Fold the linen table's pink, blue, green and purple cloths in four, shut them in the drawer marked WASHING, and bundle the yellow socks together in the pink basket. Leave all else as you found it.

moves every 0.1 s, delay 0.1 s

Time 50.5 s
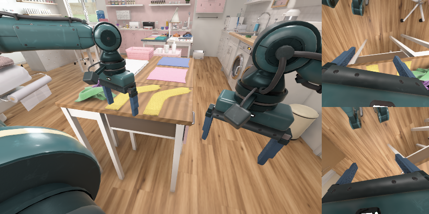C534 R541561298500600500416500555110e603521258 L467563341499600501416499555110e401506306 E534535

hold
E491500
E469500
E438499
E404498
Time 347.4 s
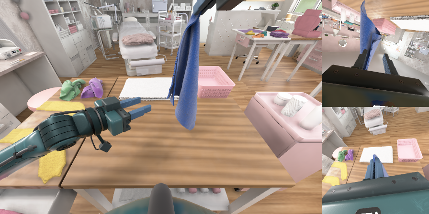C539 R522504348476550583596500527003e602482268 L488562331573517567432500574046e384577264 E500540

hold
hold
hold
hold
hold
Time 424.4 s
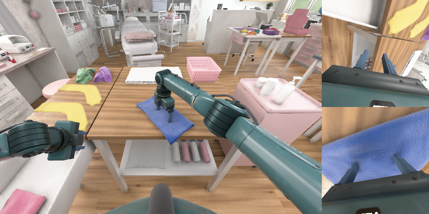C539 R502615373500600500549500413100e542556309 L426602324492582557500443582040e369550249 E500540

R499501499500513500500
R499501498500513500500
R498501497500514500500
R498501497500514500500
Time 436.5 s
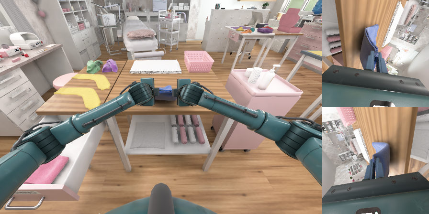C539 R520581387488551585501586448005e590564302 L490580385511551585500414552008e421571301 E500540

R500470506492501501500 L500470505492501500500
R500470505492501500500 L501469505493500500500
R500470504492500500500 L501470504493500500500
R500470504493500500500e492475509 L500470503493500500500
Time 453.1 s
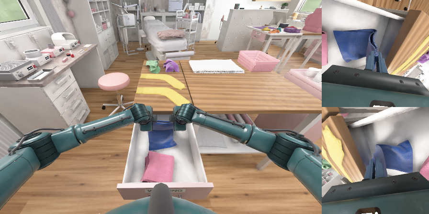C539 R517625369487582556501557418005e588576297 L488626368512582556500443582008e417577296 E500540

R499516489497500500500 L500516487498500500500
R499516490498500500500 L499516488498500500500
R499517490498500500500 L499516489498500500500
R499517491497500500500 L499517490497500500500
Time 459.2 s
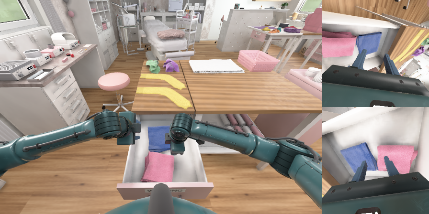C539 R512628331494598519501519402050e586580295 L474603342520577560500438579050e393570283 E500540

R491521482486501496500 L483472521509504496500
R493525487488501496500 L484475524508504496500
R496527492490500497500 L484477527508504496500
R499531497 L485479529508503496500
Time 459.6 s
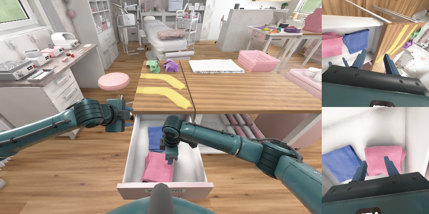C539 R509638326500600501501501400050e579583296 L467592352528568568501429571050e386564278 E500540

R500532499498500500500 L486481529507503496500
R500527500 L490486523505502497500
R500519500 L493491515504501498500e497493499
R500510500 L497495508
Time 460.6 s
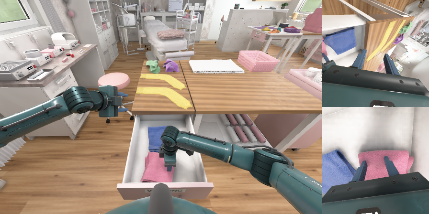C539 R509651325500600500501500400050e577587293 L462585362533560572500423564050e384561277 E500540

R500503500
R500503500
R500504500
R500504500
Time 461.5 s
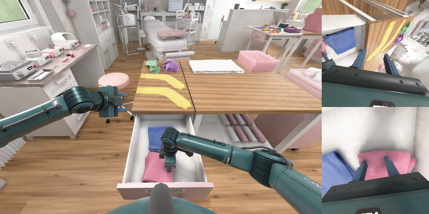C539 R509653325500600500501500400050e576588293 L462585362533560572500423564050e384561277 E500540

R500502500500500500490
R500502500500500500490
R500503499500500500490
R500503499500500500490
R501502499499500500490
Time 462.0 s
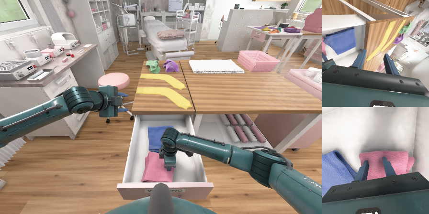C539 R509653326499600500501500400032e576588293 L462585362533560572500423564050e384561278 E500540

R501502500499500500490
R501503500500500500490
R500503499500500500490
R501503499500500500490
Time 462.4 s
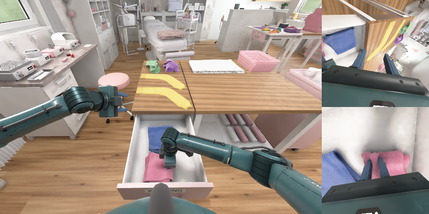C539 R509653326499600500501500400017e576588293 L462585362533560572500423564050e384561278 E500540

R501503499499500499491
R501503499499500499492
R501503499500500500492
R501503499500500500493
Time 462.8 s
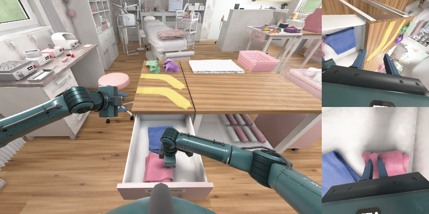C539 R509653326500600500501500400015e576588293 L462585362533560572500423564050e384561278 E500540

R501503499499500500493
hold
hold
hold
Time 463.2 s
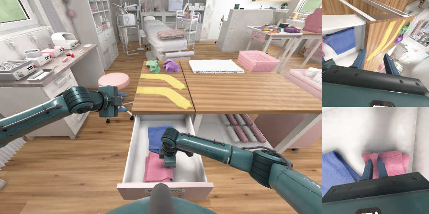C539 R509653326499600500501500400015e576588293 L462585362533560572500423564050e384561278 E500540

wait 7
R505500494500500499500
R509495488
R509485487
R505475490 L500500500
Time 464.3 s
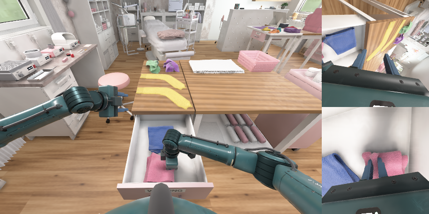C539 R511650322500600500501500400014e580588292 L462585362533560572500423564050e384561277 E500540

R501468495
R500467498
R500466499500500500500
R499466500501500501500
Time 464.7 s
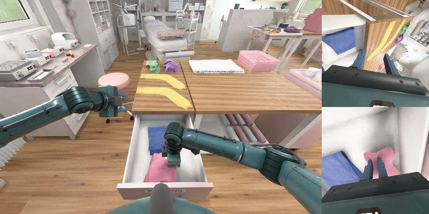C539 R512636320500600501501501400014e583584294 L462585362533560572500423564050e384561277 E500540

R499466501503500502500
R498466503505500503500
R497466503505500503500
R496466503505500504500
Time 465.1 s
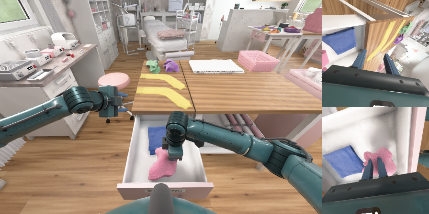C539 R511621321496600506501507400014e585579296 L462585362533560572500423564050e384561277 E500540

R497467504506499504500
R497467506506499504500
R497467506506500504500
R497466507506500504500
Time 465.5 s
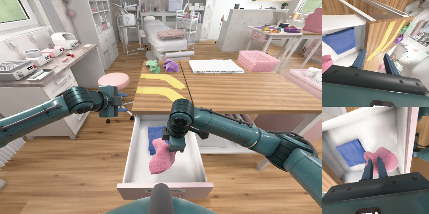C539 R510607323490598515501515401014e586575298 L462585362533560572500423564050e384561277 E500540

R498467509508499504500
R499467511509499504500
R500469515510499503500
R501471520510499503500
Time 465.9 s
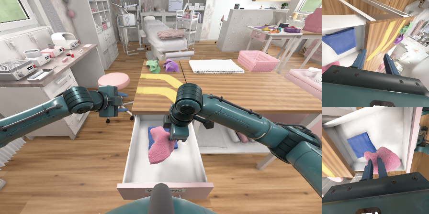C539 R510593327485595526501527404014e587569301 L462585362533560572500423564050e384561277 E500540

R501473524510499503500
R502475527511499503500
R502477528510498503500
R503478528510498502500
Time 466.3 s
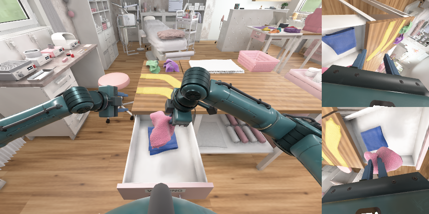C539 R510582338480590539501540408014e589564302 L462585362533560572500423564050e384561277 E500540

R503478529510499502500
R503478528510499503500
R503477527510499503500
R503476526509499502500
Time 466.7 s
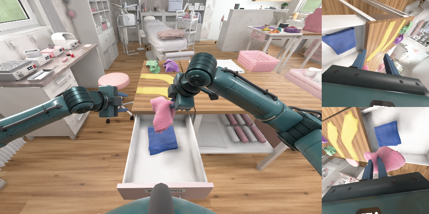C539 R511573350476583551501552415014e590560303 L462585362533560572500423564050e384561277 E500540

R503475525508499502500
R503474524507498503500
R504473523507498503500
R505473522506498502500
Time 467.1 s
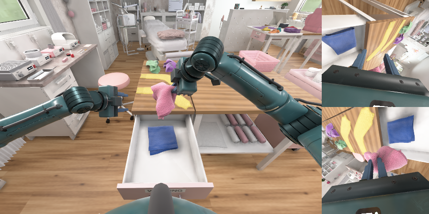C539 R512562361471576558501561421013e590556304 L462585362533560572500423564050e384561277 E500540

R506474522506498502500
R506474521506498502500
R506473521506499502500
R506473520506499502500
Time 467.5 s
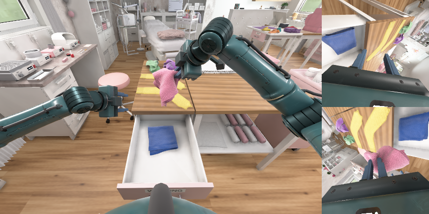C539 R515551370468571563501567426013e590551306 L462585362533560572500423564050e384561277 E500540

R505478516505499502500
R504485511504499501500
hold
R500498502
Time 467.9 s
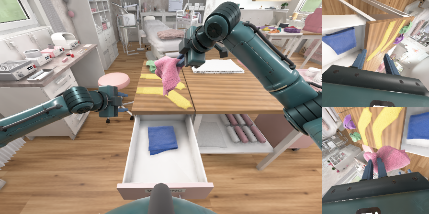C539 R516544375466567566501570429013e589548306 L462585362533560572500423564050e384561277 E500540

hold
R500500500
hold
hold
hold
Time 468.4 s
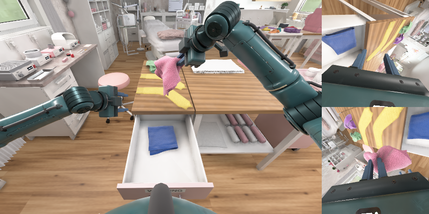C539 R516544375466567566501571429013e589548306 L462585362533560572500423564050e384561277 E500540

hold
hold
hold
hold
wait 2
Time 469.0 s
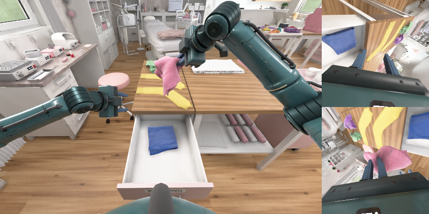C539 R516544375466567566501571429013e589548306 L462585362533560572500423564050e384561277 E500540

B500499500
B500497500
B500494500
B500491500
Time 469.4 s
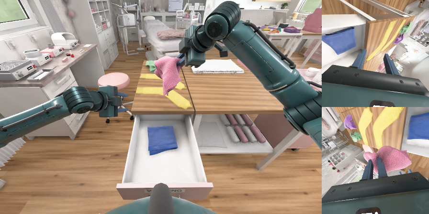C539 R516544375466567566501570429013e589548306 L462585362533560572500423564050e384561277 E500540

B500488500
B500485500
B500482500
B500480500
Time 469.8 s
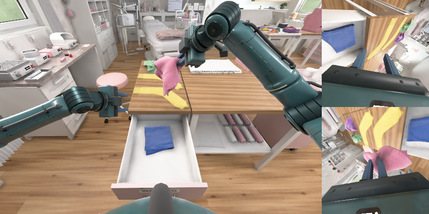C539 R516544375466567566501570429013e589548306 L462585362533560572500423564050e384561277 E500540

B500478500
B501475500
B501473500
B500471500
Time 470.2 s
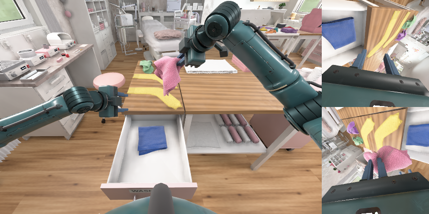C539 R516544375466567566501570429013e589548306 L462585362533560572500423564050e384561277 E500540

B500469500
B500467500
B500465500
B500464500
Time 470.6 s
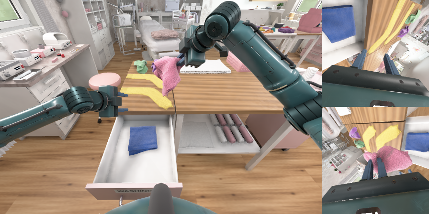C539 R516544375466567566501570429013e589548306 L462585362533561572500423564050e384561277 E500540

B500463500
B501462500
B501461500
B500460500
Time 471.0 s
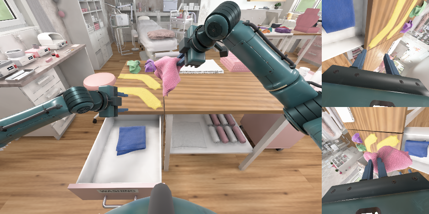C539 R516544375466567566501570429013e589548306 L462585362533560572500423564050e384561277 E500540

B500460499
B500460499
B500460500
B500459500
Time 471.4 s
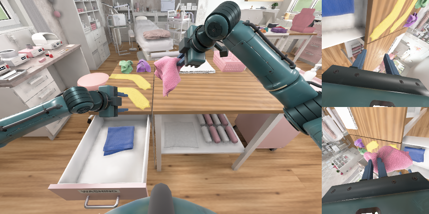C539 R516544375466567566501570429013e589548306 L462585362533561572500423564050e384561277 E500540

B501460500
B501461500
B500461500
B500462500
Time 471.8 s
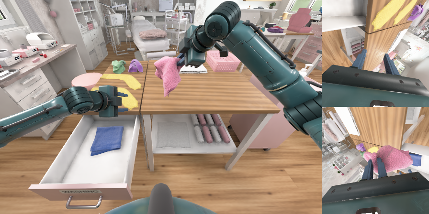C539 R516544375466567566501570429013e589548306 L462586362533561572500423564050e384561277 E500540

B500464500
B501465500
B501466500
B500468500
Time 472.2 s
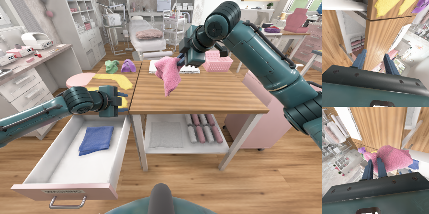C539 R516544375466567566501571429013e589548306 L462585362533560572500423564050e384561277 E500540

B500470500
B500472500
B500474500
B500477500
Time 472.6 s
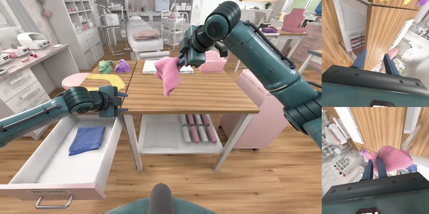C539 R516544375466567566501570429013e589548306 L462585362533561572500423564050e384561277 E500540

B500479500
B500482500
B500484500
B500487500
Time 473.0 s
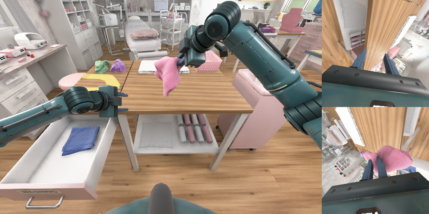C539 R516544375466567566501571429013e589548306 L462585362533561572500423564050e384561277 E500540

B500489500
B500492500
B500495500
B501498500
